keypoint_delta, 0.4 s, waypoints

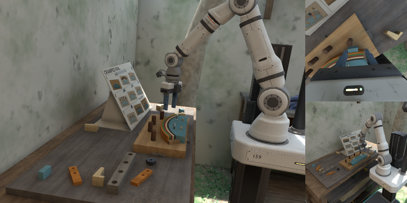R 107 333 1220, 0 100 0, 64 0 76, 55. Base. Camera 457, 2 25 97, 100 -7 0

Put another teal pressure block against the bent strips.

R532487574474500542524500458 B500500500
